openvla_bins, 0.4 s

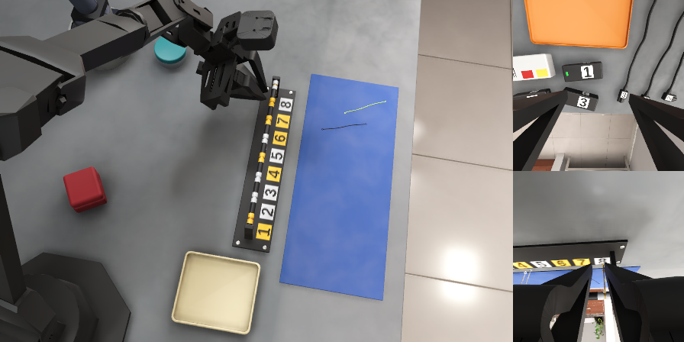R 9 -126 818, 62 41 67, 17 -90 39, 13. L 211 -655 873, -3 35 93, 18 -92 35, 66. Camera 1547, 2 -39 -92

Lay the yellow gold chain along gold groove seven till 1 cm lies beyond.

134 128 130 128 136 124 50 128 128 128 128 128 128 255
